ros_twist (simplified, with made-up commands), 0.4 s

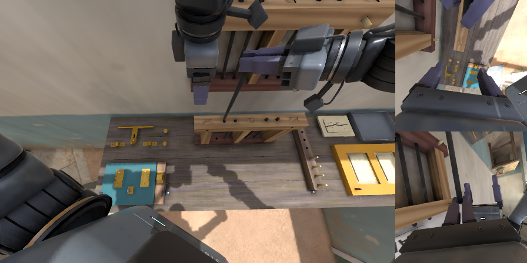R 463 46 589, -1 91 -42, -100 -1 0, 11. L 400 126 541, 0 0 -100, -86 -51 0, 81. Base. Camera 207 26 806, 30 16 -94, 48 -88 0

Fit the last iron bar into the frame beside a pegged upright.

right_twist: {linear: {x: 0.001, y: 0.002, z: -0.048}, angular: {x: -0.05, y: 0.02, z: 0.00}}
right_gripper: {position: 0.000}
left_twist: {linear: {x: 0.000, y: 0.000, z: 0.000}, angular: {x: 0.00, y: 0.00, z: 0.00}}
left_gripper: {position: 0.081}
cmd_vel: {linear: {x: 0.000, y: 0.000}, angular: {z: 0.000}}
